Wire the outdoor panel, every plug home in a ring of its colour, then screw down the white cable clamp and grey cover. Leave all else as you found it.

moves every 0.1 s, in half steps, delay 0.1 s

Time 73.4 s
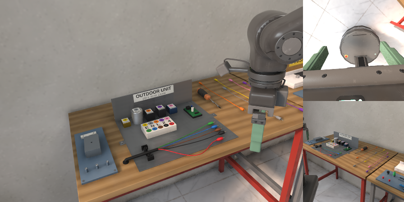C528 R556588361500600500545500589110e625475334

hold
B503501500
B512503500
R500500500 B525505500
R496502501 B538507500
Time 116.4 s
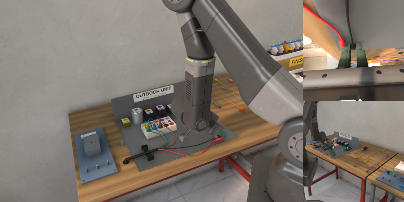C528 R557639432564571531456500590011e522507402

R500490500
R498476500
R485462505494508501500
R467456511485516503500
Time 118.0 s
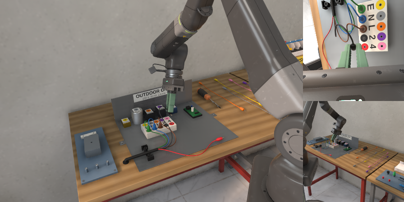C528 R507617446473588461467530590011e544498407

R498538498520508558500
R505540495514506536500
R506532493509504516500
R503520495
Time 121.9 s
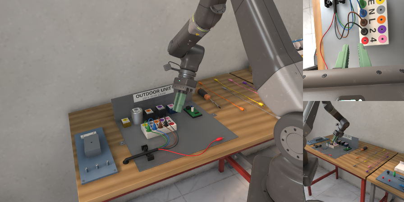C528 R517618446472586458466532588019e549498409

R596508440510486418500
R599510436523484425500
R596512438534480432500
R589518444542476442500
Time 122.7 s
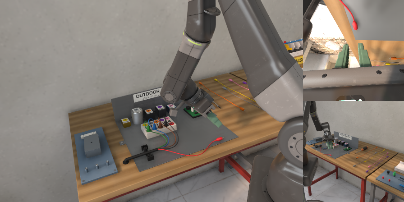C528 R552624425563578501477518596019e531495391

R503526497524484493500
R500514500513492499500
R500504498504496501500
hold
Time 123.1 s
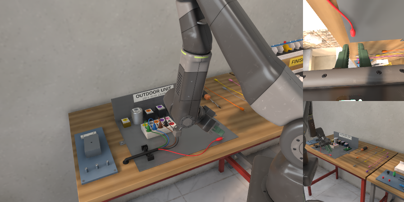C528 R553631424566571524465501594019e522501390

R502498498
hold
hold
R502500500
hold
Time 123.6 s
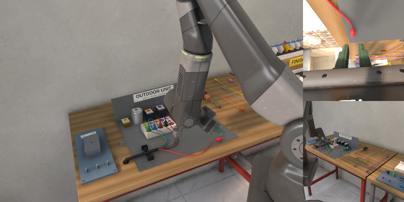C528 R553630424566571525464500593019e522500390

hold
hold
R502516498
R502532498502502500500
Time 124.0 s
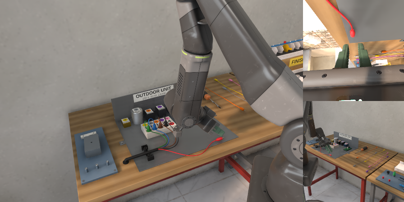C528 R553631424566571525464500593019e522500391

R500534500
R500528500
R500520498
R500512498500500500500
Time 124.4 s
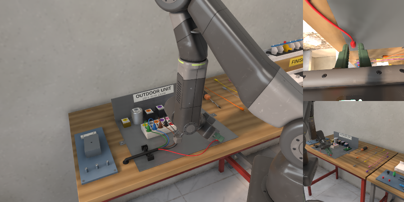C528 R553638424566571525465500594019e518506395

hold
hold
R502500500500500500482
hold
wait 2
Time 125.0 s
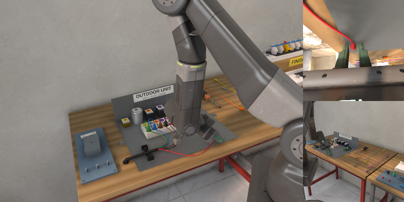C528 R553639424567570525465500594019e516508395

hold
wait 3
R502490498
R500478500498502502500
R486464507491506502500
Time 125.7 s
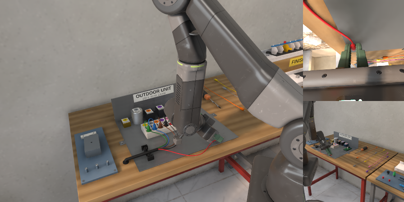C528 R553638425567570525465500594011e517507395

R472456516483514504500
R451458526469522509500
R434466536459528517500
R423470542452528530500
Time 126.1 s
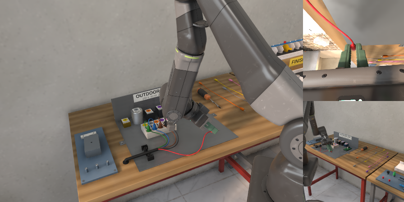C528 R547630428565575509474511596011e524501393

R420472543451526542500
R422470544457522554500
R423470542463520561500
R425470540474516570500
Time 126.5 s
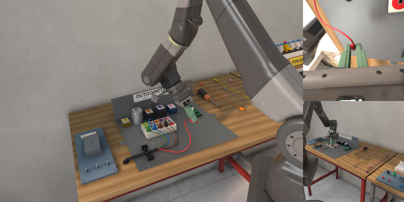C528 R530624438539587470484538591011e532501402

R428472539484512578500
R437478535495510583500
R449488527507510586500
R468508515518510582500
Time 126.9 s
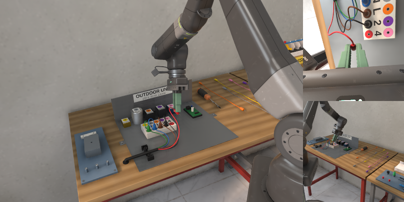C528 R514618446485589457470538588011e543500409

R487526505524510573500
R500538498523508552500
R507538495517506533500
R506530493509502514500
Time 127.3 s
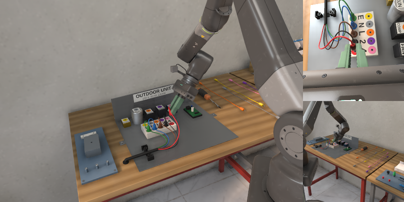C528 R510622449439574471464506593011e554500415

R503518495503500505500
R501508496
hold
R501500496
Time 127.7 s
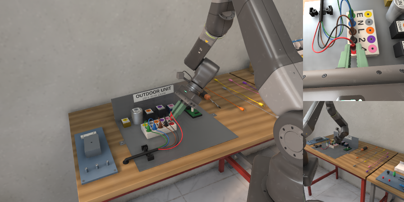C528 R510627449434571475464500593011e555503418

hold
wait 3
R498498498
hold
hold
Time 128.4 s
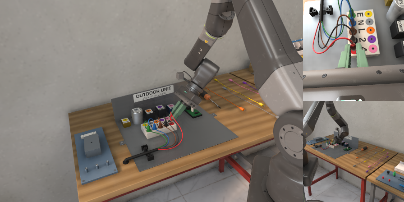C528 R510627449434571475464500593011e555503418

hold
R500500498
R500504498
R500508498
R500510498
R500510498
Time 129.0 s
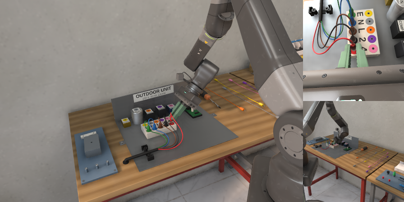C528 R510628449434571474464500593011e555503419

R500510498
R500510498
R500514498
R498516498
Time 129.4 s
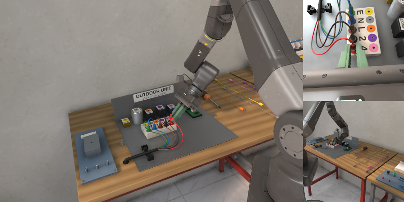C528 R510629449434571474464500593011e555505420

R498518498
R498522498
R498522498
hold
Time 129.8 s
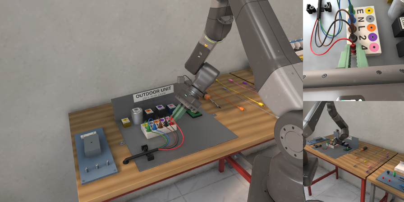C528 R510631449433570474464500593011e554506422

R498514498
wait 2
R500510498
R502502498501500496510
R502500498501500496508
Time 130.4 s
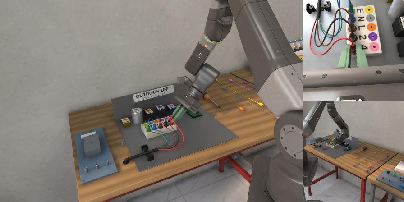C528 R510631449433570474464500593011e554506422

hold
hold
R501498496
R505492497
